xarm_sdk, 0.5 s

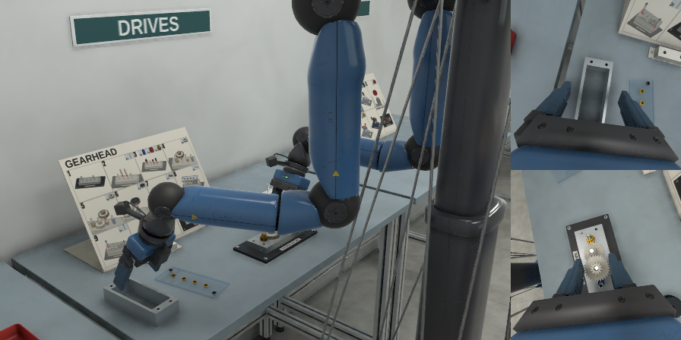R 389 -47 75, 5 50 -86, 100 -9 0, 46. L 424 397 85, 49 4 -87, 7 -100 0, 88. Base. Camera -438 994 677, 62 -71 -33, -76 -65 -1
right.set_servo_cartesian([388.7, -46.9, 75.1, 180.0, -30.2, 84.8])
right.set_gripper_position(420)
left.set_servo_cartesian([423.6, 396.6, 85.1, -179.8, -29.1, 3.7])
left.set_gripper_position(792)
base.move(0.0, 0.0, 0.0)

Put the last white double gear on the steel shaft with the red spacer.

right.set_servo_cartesian([389.0, -46.8, 61.4, 180.0, -30.2, 84.8])
right.set_gripper_position(338)
base.move(0.0, 0.1, 0.0)
